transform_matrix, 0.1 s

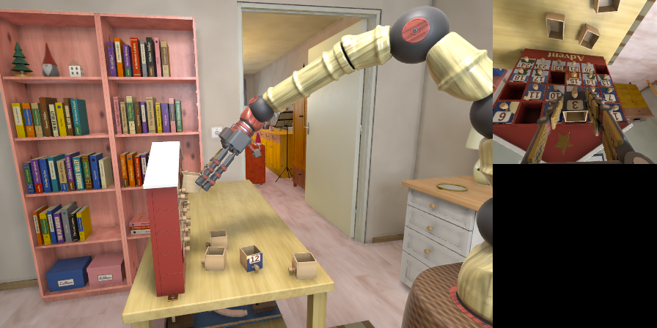R 632 -397 256, 68 12 -72, -17 98 0, 49. Base. Camera 650 369 448, -19 -96 -19, -98 20 -2
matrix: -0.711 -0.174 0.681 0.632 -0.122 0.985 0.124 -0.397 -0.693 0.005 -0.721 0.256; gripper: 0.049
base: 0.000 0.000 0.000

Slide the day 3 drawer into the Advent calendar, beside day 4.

matrix: -0.752 -0.111 0.649 0.638 -0.082 0.994 0.074 -0.395 -0.654 0.002 -0.757 0.259; gripper: 0.043
